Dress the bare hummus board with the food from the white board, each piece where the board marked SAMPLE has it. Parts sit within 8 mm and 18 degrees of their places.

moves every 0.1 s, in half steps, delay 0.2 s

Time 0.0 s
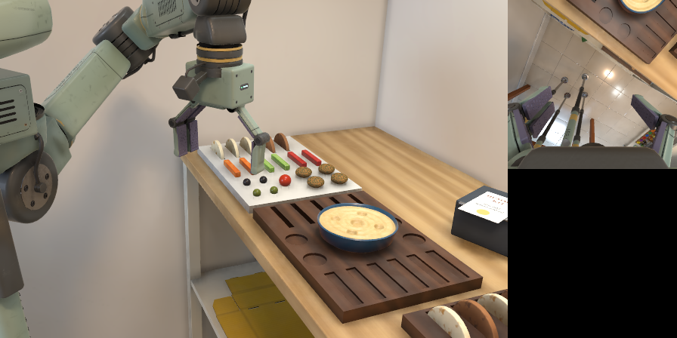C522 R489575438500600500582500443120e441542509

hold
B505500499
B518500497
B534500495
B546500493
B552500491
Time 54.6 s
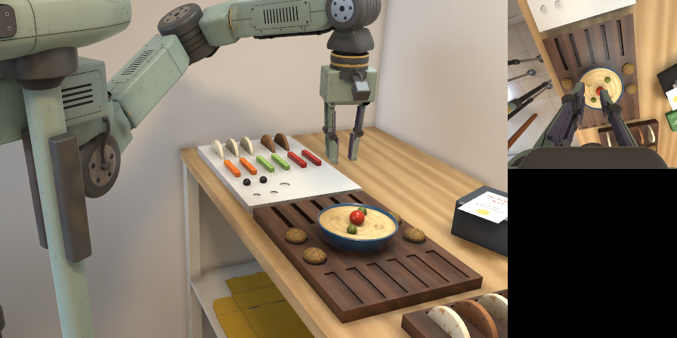C522 R538584482500600500598500521025e464544530

R452500559500464500500
R450502561501464503500
R449500563501462503500
R449500563500462500500
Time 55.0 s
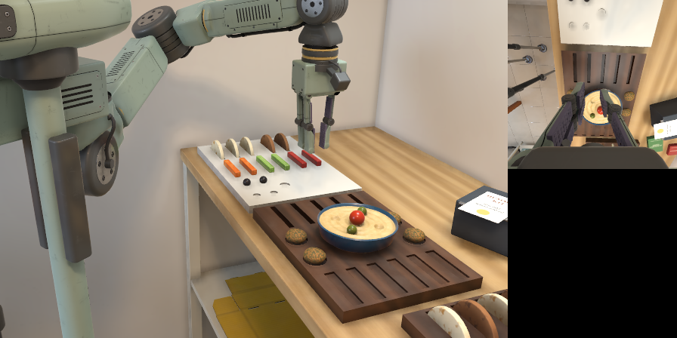C522 R527584495500600500588500547025e449544536

R450500561500462500500
R450500561501464503500
R450500561501464503500
R452508559500464500500
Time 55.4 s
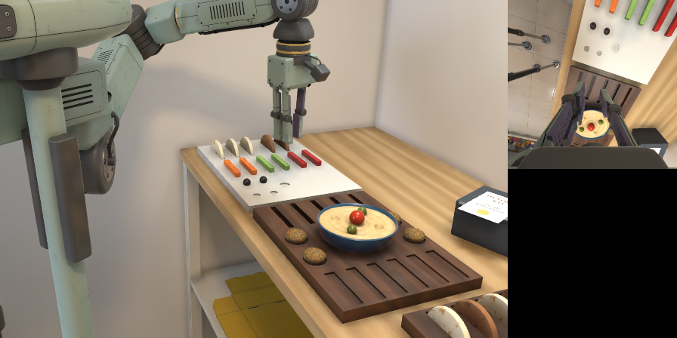C522 R516584509500600500572500570025e434544539

R450516561500464500500
R453532558500464500500
R455548554502466501500
R461566549502472501500
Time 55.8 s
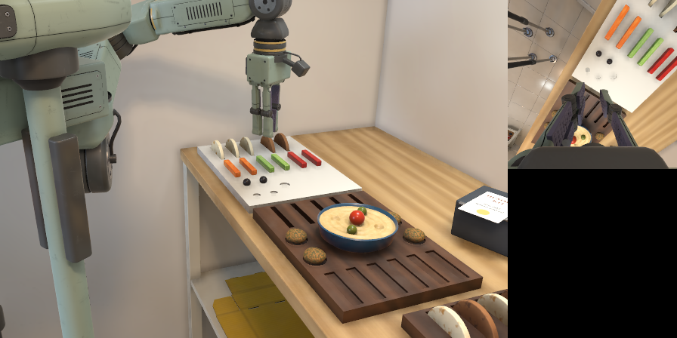C522 R506587521500600500551500586026e419546539

R468576541499476502500
R478582529500482500500
R484580518500488500500
R492560509
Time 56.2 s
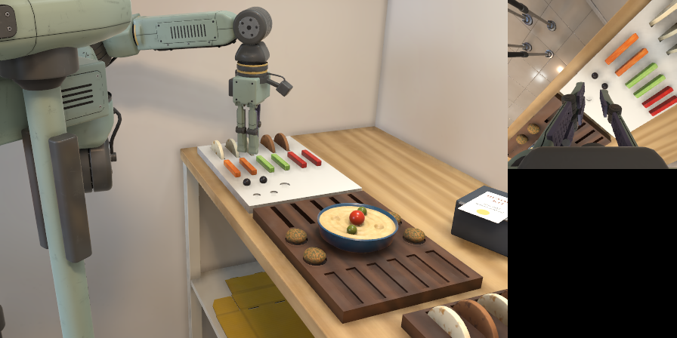C522 R499603530500600500534500594026e409553540

R497538505
R500518500
hold
hold
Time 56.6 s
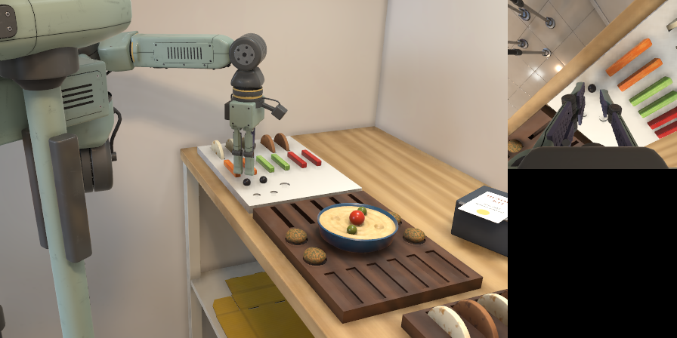C522 R497613531500600500532500595026e408557541

hold
hold
R500514500500498500500
R498526499
R498530499
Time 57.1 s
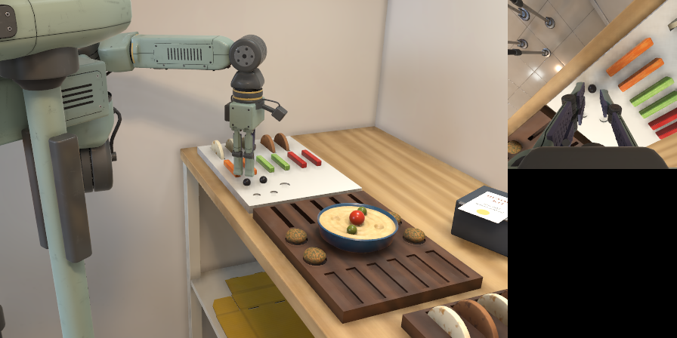C522 R498614531500600500531500595026e408558542

R500524500
R500516500
R500508500
R500504500
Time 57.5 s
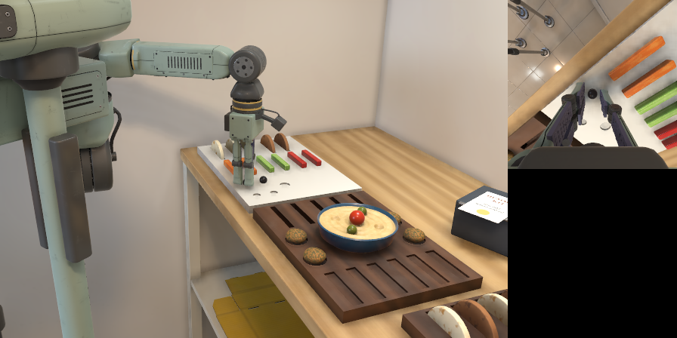C522 R497619531500600500531500595025e408560542

hold
hold
R500500500500500500489
hold
hold
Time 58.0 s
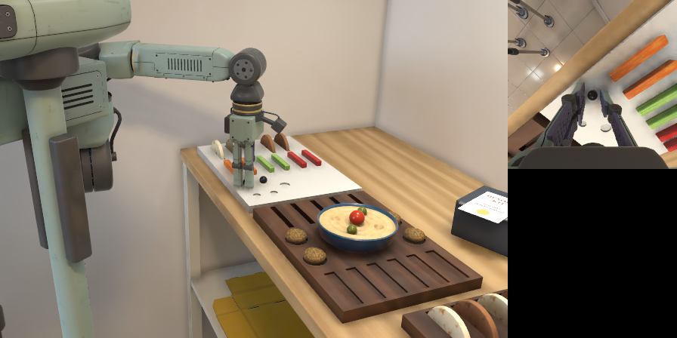C522 R497619531500600500531500595025e408560542

hold
hold
hold
R500484500
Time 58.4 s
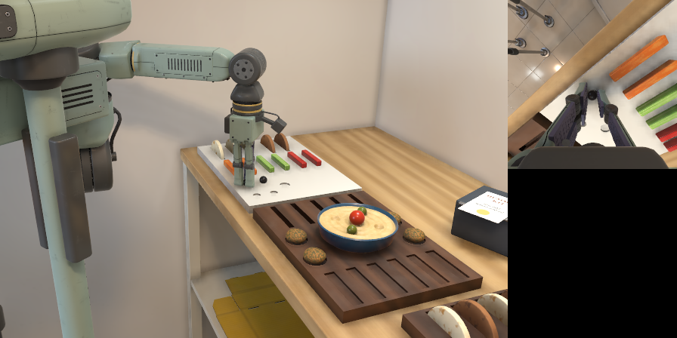C522 R497619531500600500531500595016e408560542

R501466498
R506440490
R516424477
R533432454502498501500
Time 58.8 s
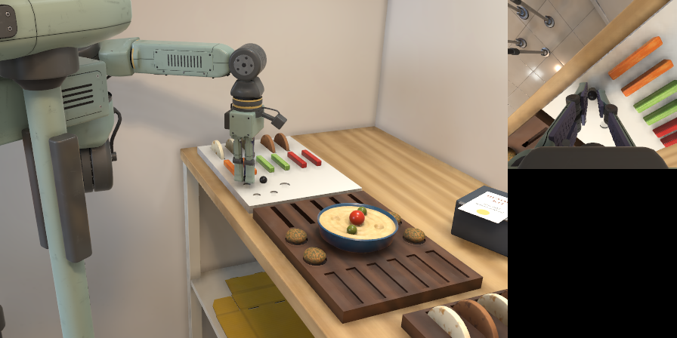C522 R498614531500600500531500595016e408557541

R549450432500496500500
R559472419
R560488417500496500500e589502508
R563496414500496500500e597510506
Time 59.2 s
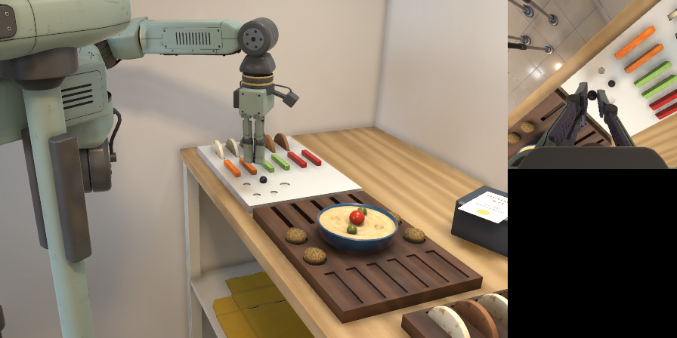C522 R504602521500600500530500596016e416550541

R563502414
R560502415500496500500e591488486
R560500415e599512488
R562502416498496499500e599516484
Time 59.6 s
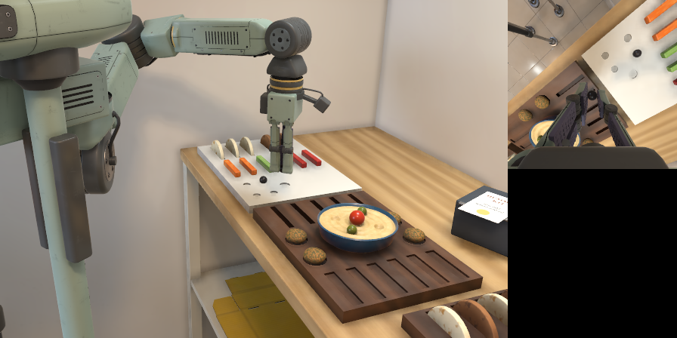C522 R518601503500600500527500596016e436548541

R563506414498496499500e594502474
R555508423
R549510432499498497500
R537510452
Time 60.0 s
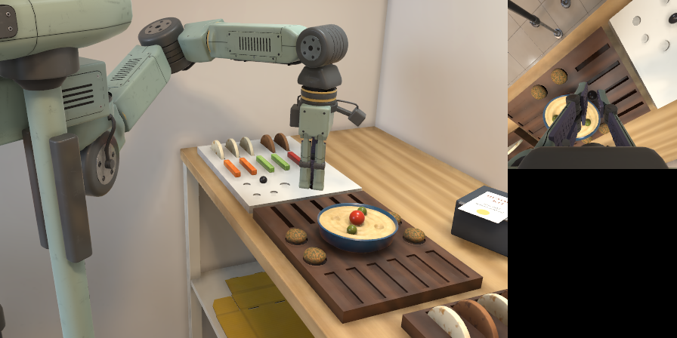C522 R532601483499600500524500597016e462549534

R521510473500498500500
R507506488
R502502497
hold
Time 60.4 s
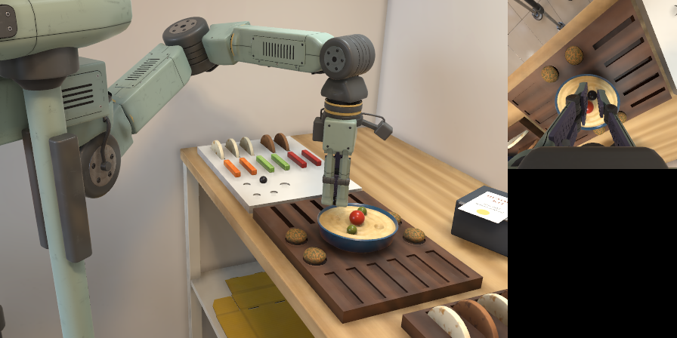C522 R539603474499600500523500597016e469548530

hold
R500516500
R500530500
R500530500
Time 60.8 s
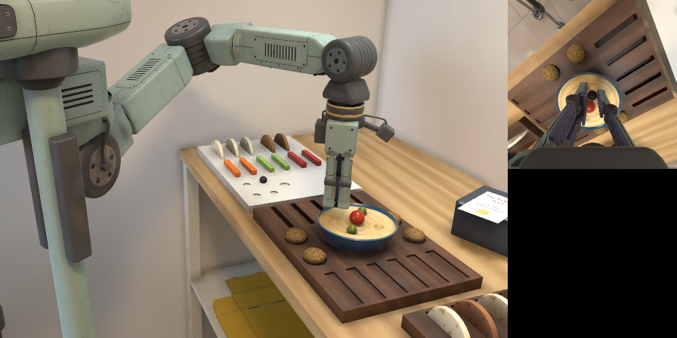C522 R539604473500600500523500597016e470548530

R498522499
R498514499
R500508500500500500506
hold
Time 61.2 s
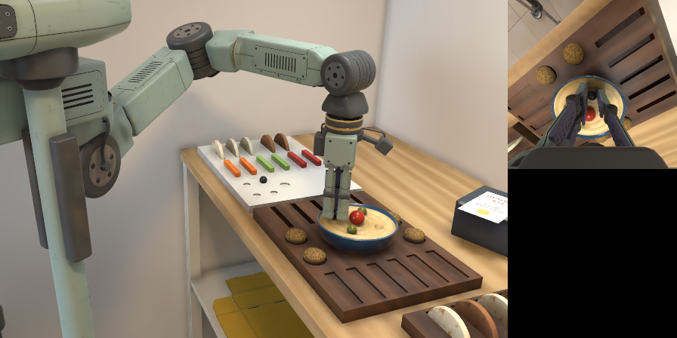C522 R539610473500600500523500597016e470551531

hold
hold
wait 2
R500484500
R499462502
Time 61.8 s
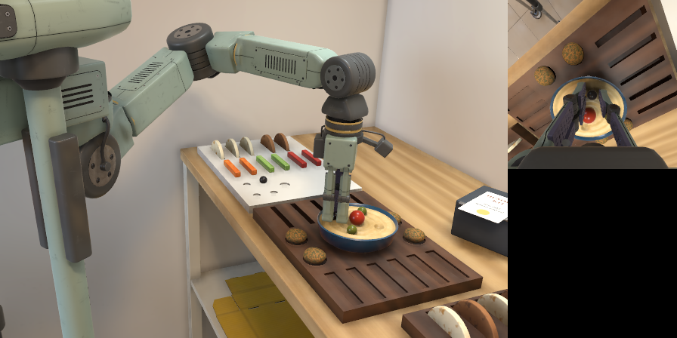C522 R539610473499600500523500597022e470551531

R496434507500502500500
R492416516500504500500
R480418540500506500500
R467434562500510500504
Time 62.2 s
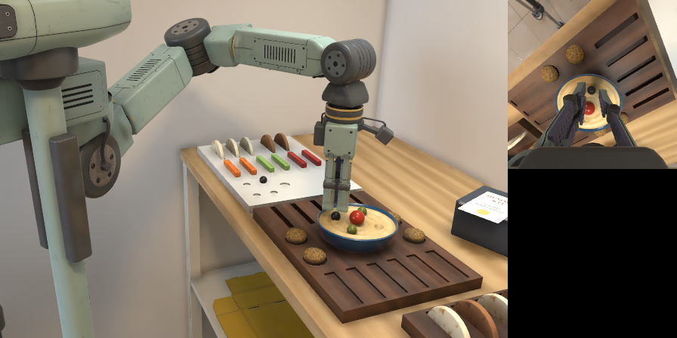C522 R538600474500600500524500597022e468546530

R457464581500512500500
R453490591500514500500
R452500597500516500500
R449500598500516500500
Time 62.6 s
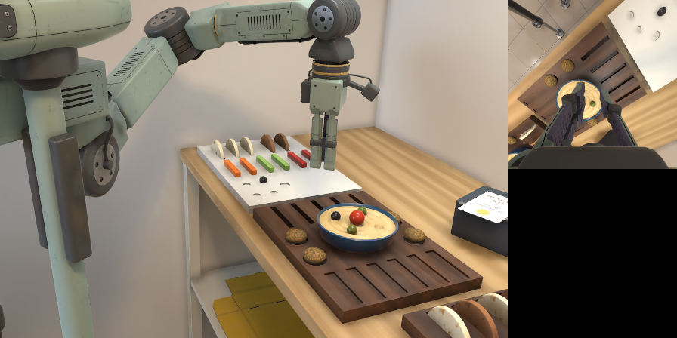C522 R532588486500600500530500595026e458544534

R448504595502516501500
R451510594501516503500
R452522593501514503500e427514511
R453534591502514501500e425514508
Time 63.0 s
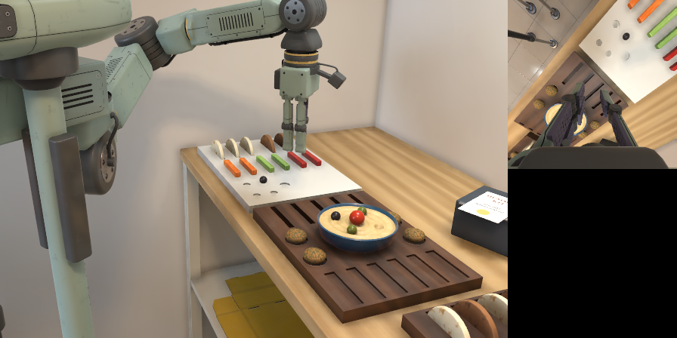C522 R520589509501600500542500591026e437552542

R456550583502514501500e433530510
R462564573500512500500e440526505
R474574554500508500500e451512500
R480574537502506501500e466518502
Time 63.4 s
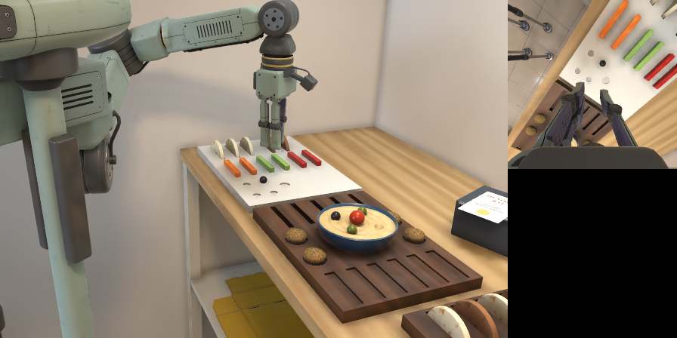C522 R510597528500600500552500586026e422557544

R489560521
R497538508
R500518500
hold
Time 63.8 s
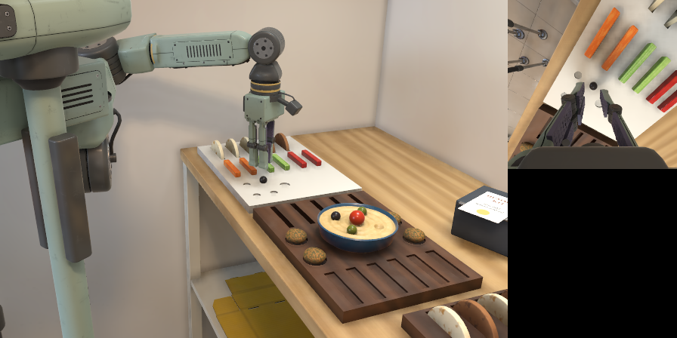C522 R507611535499600500555501584026e418561544

hold
hold
R500514500
R500526500
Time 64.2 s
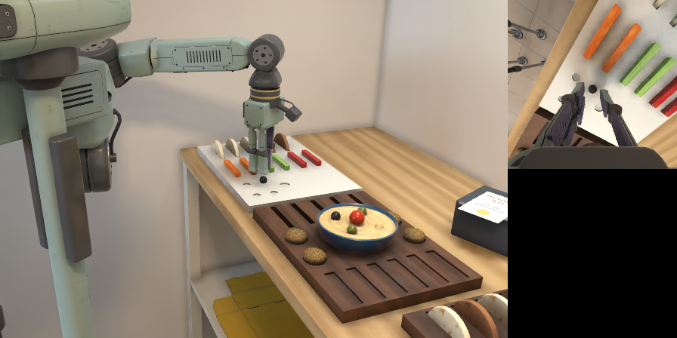C522 R507613535499600500555500584026e418561544

R500530500
R500524500
R500516500
R500510500
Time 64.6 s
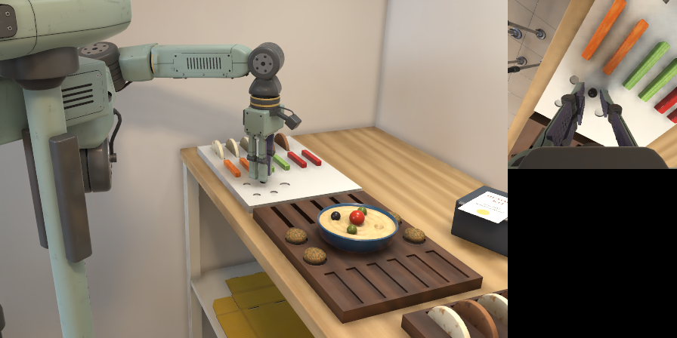C522 R507618535499600500555500584026e417564545

hold
hold
R500498500500500500488
hold
hold
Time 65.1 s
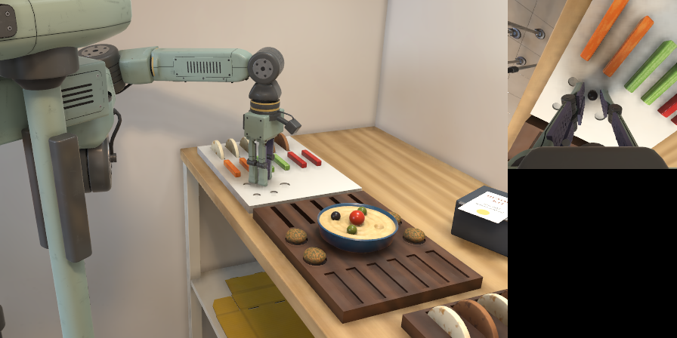C522 R507620535499600500555500584026e417565545

hold
hold
hold
hold
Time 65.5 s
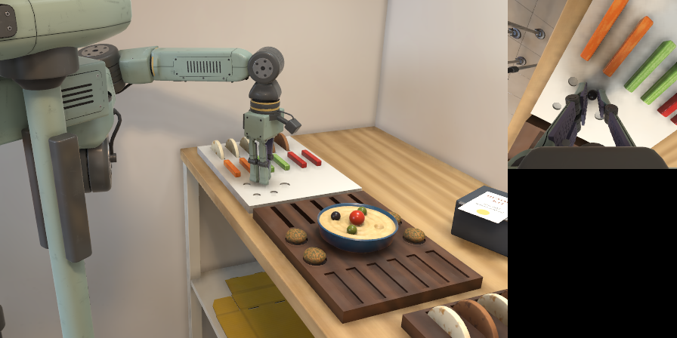C522 R507619535499600500555500584016e417564545

hold
R500484500
R501464498
R509438489
R520422475
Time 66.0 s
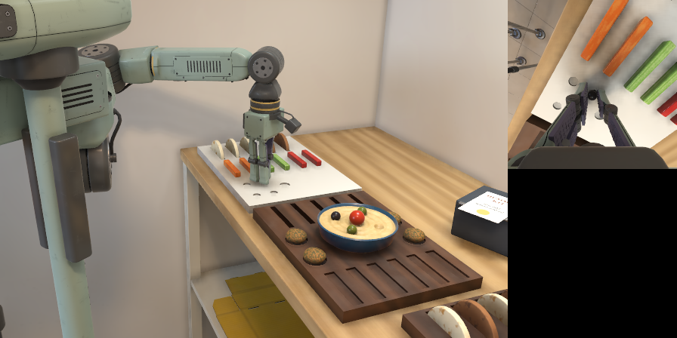C522 R507617535499600500555500584016e417563545

R536428449
R550452430
R559474419500500500500
R563490414
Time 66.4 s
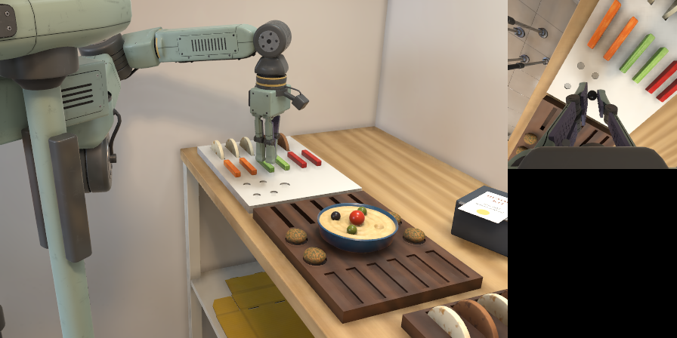C522 R512602527500600500555500584016e427554543

R565496411
R565500411
R564500412
R566500409
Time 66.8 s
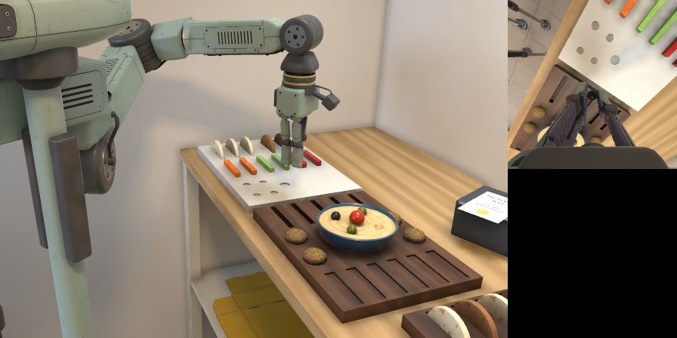C522 R526600508499600500555500584016e445550540

R566500409
R564500412
R564502412
R563502414e585516458
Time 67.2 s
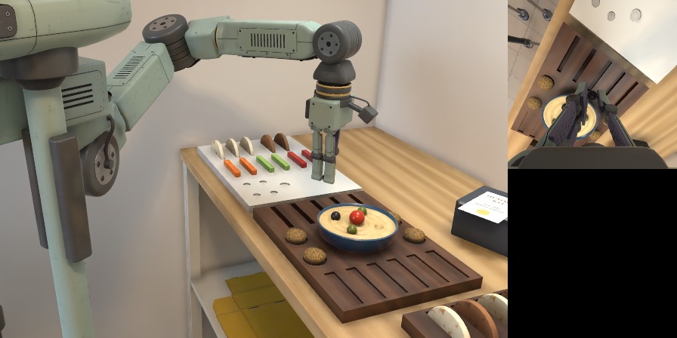C522 R538600491499600500555500584016e460548535

R558506418e584534460
R552512427e572528460
R535516451
R521516470
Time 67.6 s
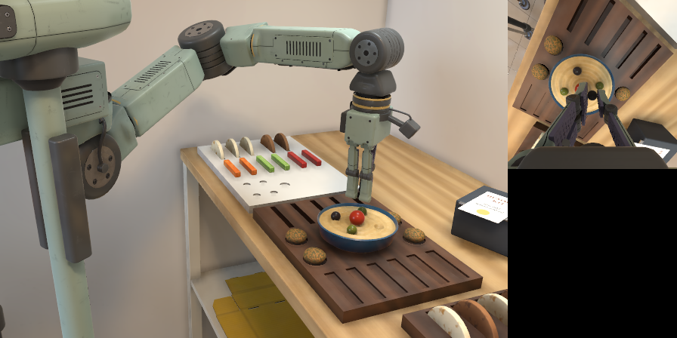C522 R553601471499600500555500584016e483551523

R509510489
hold
hold
hold
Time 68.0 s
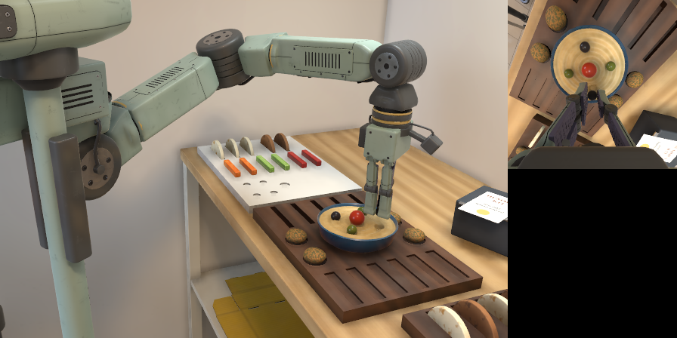C522 R557604465499600500555500584016e486552520

R501514503
R501528503
R500530500
R500524500
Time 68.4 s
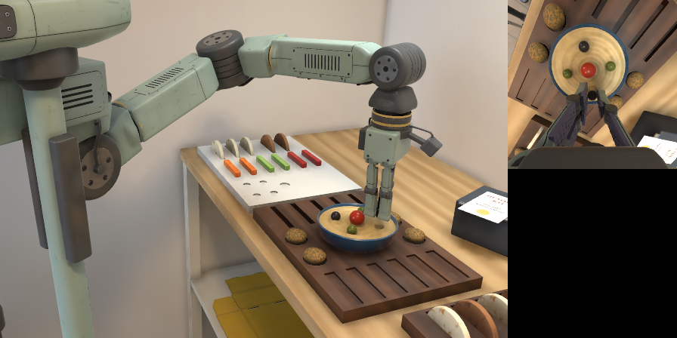C522 R557606466500600500555500584016e486554521

R500514500
R500506500500500500506
hold
hold
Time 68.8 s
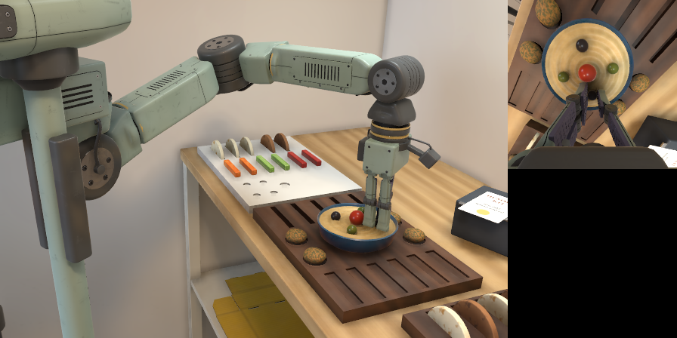C522 R557610466500600500555500584016e486555521

hold
hold
hold
R500484500
R500462500
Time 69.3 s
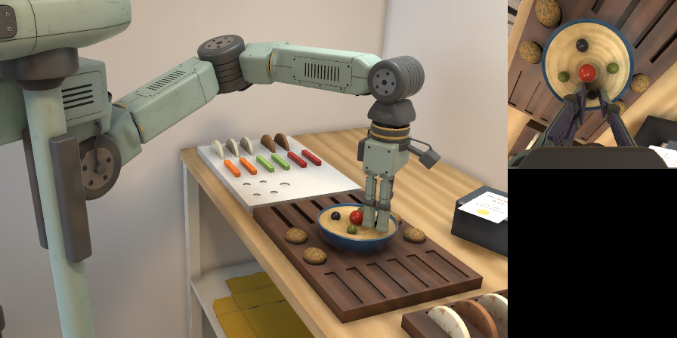C522 R557610465500600500555500584022e486555521

R500432500
R494412506500502500500
R472428534500508500500
R447456566500514500500
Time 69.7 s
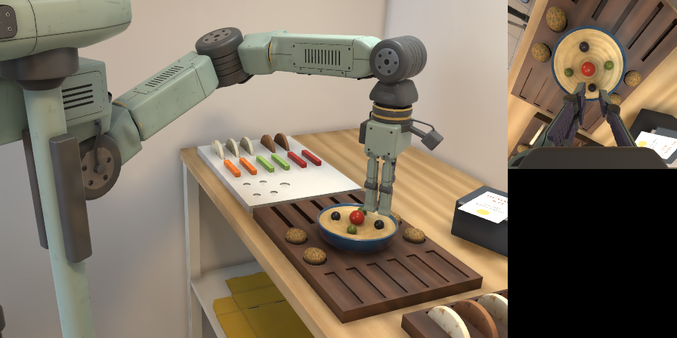C522 R557597466500600500555500583022e485549519

R433478586500516500500
R429490588500518500500
R429496588499518502503
R431498584501518503500
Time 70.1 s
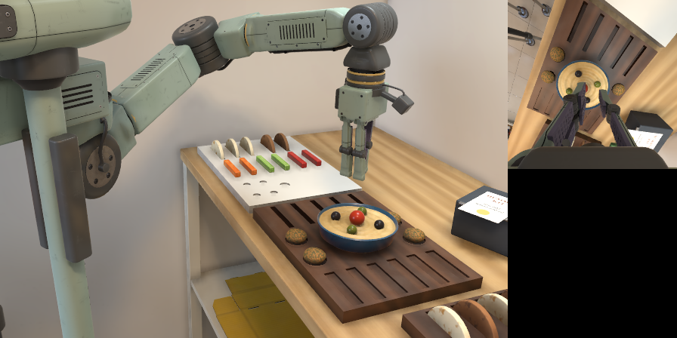C522 R544590482501600500564499577022e469548530

R429500588501518503500
R430502586500518500500
R430502586500518500500
R429502588501518503500e404500518
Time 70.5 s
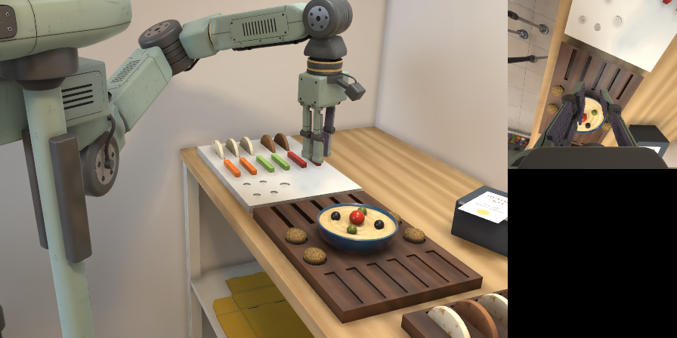C522 R529590500501600500574500567025e450552540

R429500588501516503500e404496511
R431500584502516501500e406494503
R431502584500518500500e408492497
R430504586500518500500
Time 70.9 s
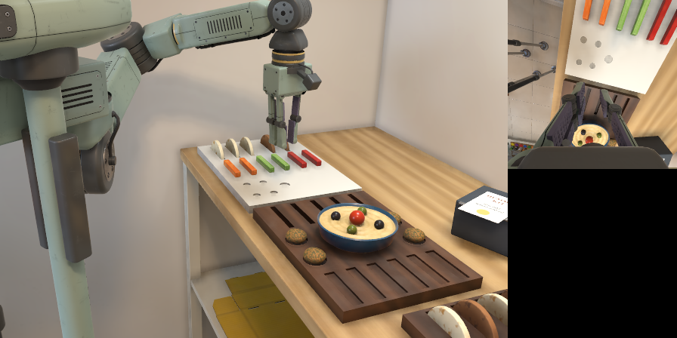C522 R514590519500600500582500557025e429553543

R431516584502518501500e419510494
R433530581502516501500e425504489
R438544577501516503500e431520493
R443556569500514500500e440522491
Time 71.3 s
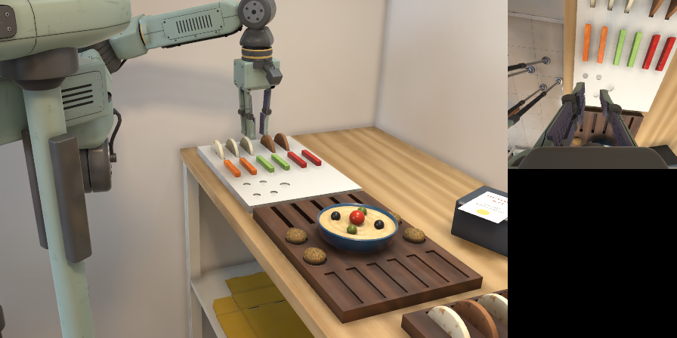C522 R499593537500600500589500546025e411554541

R456572555500512500500e448514489
R470574538502508501500
R483560520
R492540509
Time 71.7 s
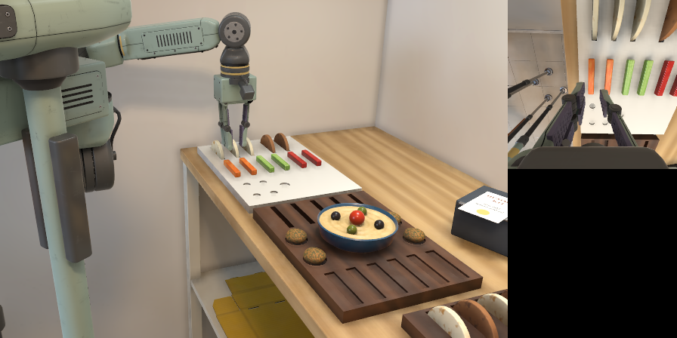C522 R489607549500600500593500538025e400559540

R499518502
hold
hold
hold
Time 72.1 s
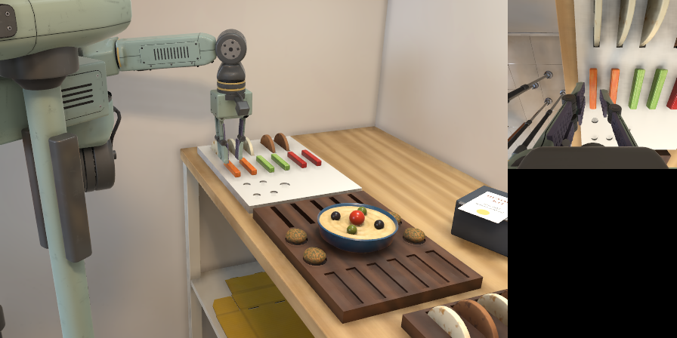C522 R488613550500600500593500538025e399562540

R500512500
R502524501
R502526501
R500520500
R500514500
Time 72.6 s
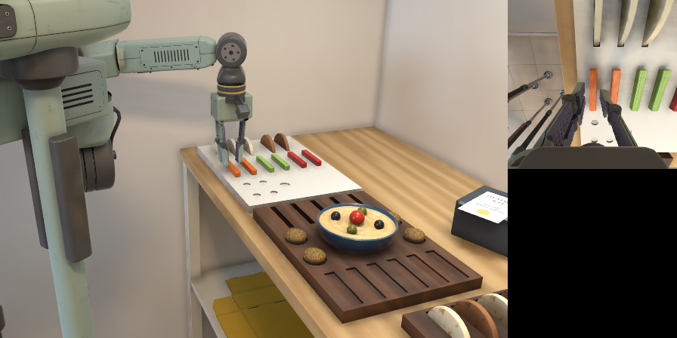C522 R488615550500600500593500538025e399563540

R500508500
hold
hold
R500500500500502500487
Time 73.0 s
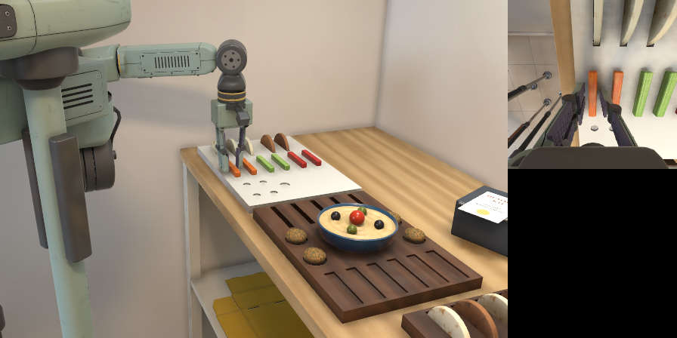C522 R488619551500600500593500538025e399564541

hold
R500500500500500500500
hold
hold
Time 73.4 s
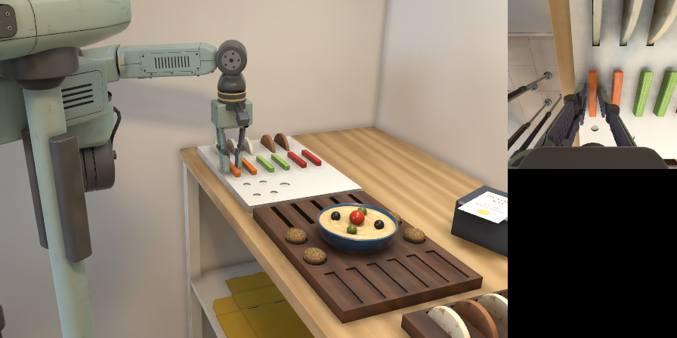C522 R488619551500600500593500537014e399564541

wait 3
R500484500
R501466494
R514454466
R527452434
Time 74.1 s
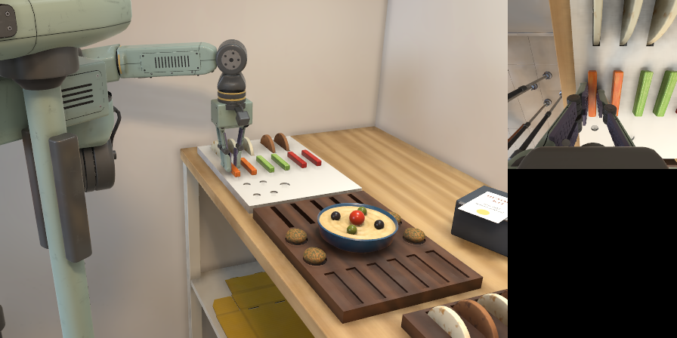C522 R488616550500600500593500537014e399563540

R536464412
R540478400
R542490399
R542494399
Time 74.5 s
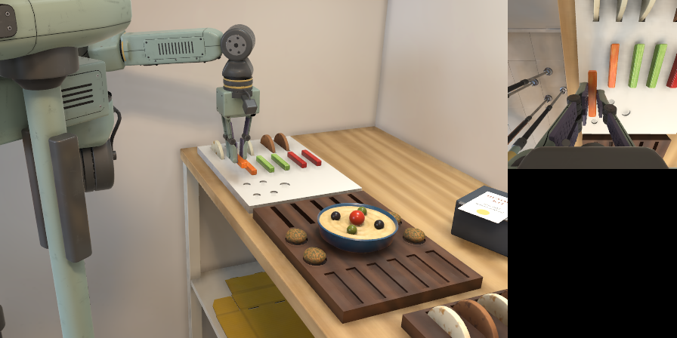C522 R493608538500600501593500537014e404558540

R542496399
R541498396
R542500394
R542500394e591504505
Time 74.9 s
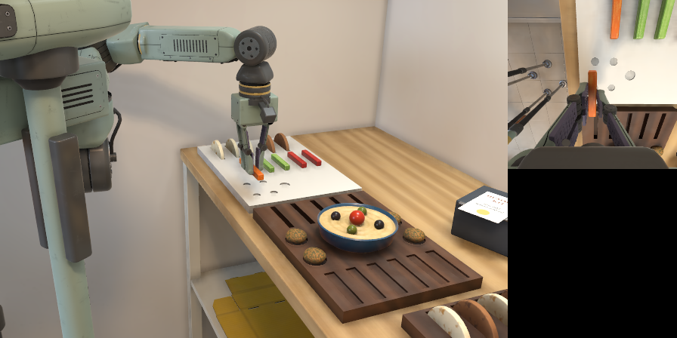C522 R503606513500600501593500537014e420551541

R543502397e596508501
R542502399e598500490
R541500396e606512488
R543500397e609512480
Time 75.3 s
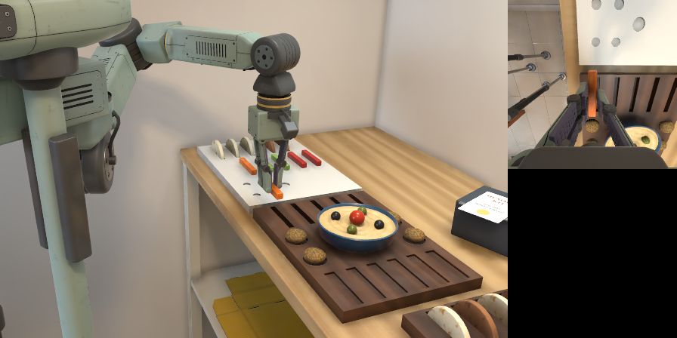C522 R512607491500600501593500537014e441550541

R543500397
R543500397e605500459
R541500396e607518456
R542504399e601512447
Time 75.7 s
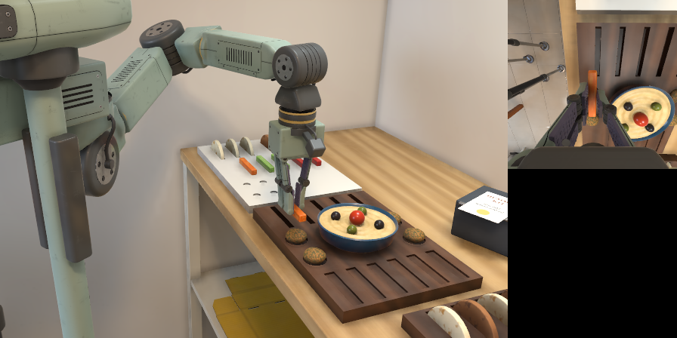C522 R521607468500600501593500537014e464550534

R542508399
R540512400
R537520405
R533528420
